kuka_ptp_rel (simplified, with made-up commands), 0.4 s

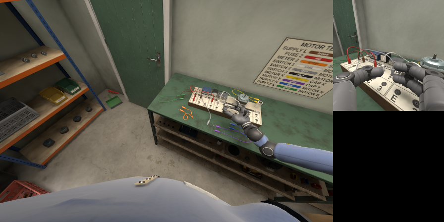R joints 66 71 -119 117 47 -17 155, 758 -350 119, 93 35 -13, 34 -94 -5, 21, tips 0 -23 158, 15 21 160, -15 21 160. Torso joints 786. Base. Camera 129 6 755, 61 12 -79, 19 -98 -1

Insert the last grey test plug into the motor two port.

PTP_REL {A1 12.39, A2 6.32, A3 2.25, A4 -3.77, A5 -31.89, A6 27.81, A7 4.22}
SET_base({forward 0.2, left 0.0, turn_left 0.04})
